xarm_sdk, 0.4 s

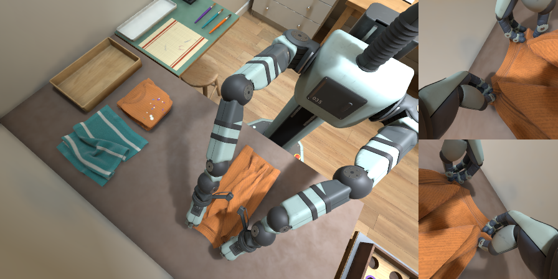R 684 -130 796, 1 1 -100, 97 23 1, 16, tips 13 28 102, 17 54 104, 3 59 104, -11 58 102. L 694 13 793, -2 0 -100, -96 26 2, 0, tips 14 -39 102, 17 -49 105, 3 -47 104, -11 -43 102. Base. Camera 702 -131 1616, -33 -18 -93, -61 79 7
right.set_servo_cartesian([684.2, -130.4, 796.5, 179.2, -0.2, 103.1])
right.set_gripper_position(169)
right.move_thumb(13.1, 27.9, 102.0)
right.move_index(17.3, 53.6, 103.6)
right.move_middle(3.1, 59.3, 104.3)
right.move_ring(-10.8, 58.0, 102.4)
left.set_servo_cartesian([693.6, 13.2, 793.3, 178.9, -0.1, -105.3])
left.set_gripper_position(0)
left.move_thumb(13.8, -38.6, 101.6)
left.move_index(16.9, -48.5, 104.9)
left.move_middle(3.3, -46.6, 104.5)
left.move_ring(-10.6, -43.3, 102.5)
base.move(0.0, 0.0, 0.0)

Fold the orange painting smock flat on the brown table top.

right.set_servo_cartesian([684.1, -130.4, 793.8, 179.0, -0.3, 103.1])
right.set_gripper_position(16)
right.move_thumb(13.5, 34.3, 101.3)
right.move_index(16.9, 48.1, 103.4)
right.move_middle(3.1, 52.9, 103.3)
right.move_ring(-10.9, 50.5, 102.4)
left.set_servo_cartesian([694.1, 13.2, 792.0, 178.9, -0.1, -105.3])
left.move_thumb(15.1, -51.7, 95.5)
left.move_index(17.4, -37.3, 100.8)
left.move_middle(4.2, -42.4, 102.3)
left.move_ring(-10.5, -43.7, 102.3)
base.move(0.0, -0.1, 0.0)
